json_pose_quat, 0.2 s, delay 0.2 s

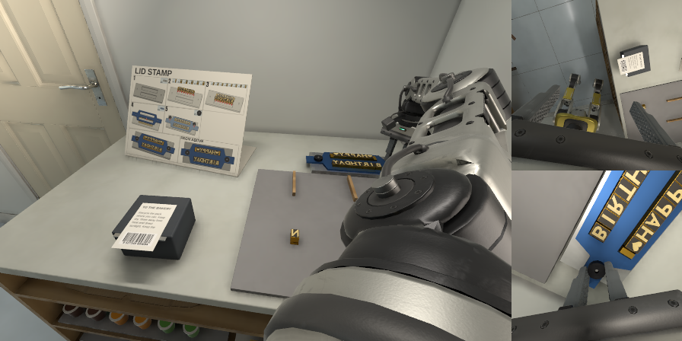R 88 -798 903, 0 0 -100, 95 -30 0, 25. L 402 -42 1276, 0 0 -100, 0 -100 0, 110. Base. Head -55 35. Camera 91 -72 1278, 47 -67 -58, -82 -58 0
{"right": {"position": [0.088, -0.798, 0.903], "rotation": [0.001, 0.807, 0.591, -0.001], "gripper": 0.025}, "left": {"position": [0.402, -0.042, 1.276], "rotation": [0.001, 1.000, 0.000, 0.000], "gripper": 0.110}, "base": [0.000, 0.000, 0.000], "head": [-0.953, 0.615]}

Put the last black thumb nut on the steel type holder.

{"right": {"position": [0.088, -0.798, 0.902], "rotation": [0.001, 0.990, 0.142, -0.002], "gripper": 0.013}}
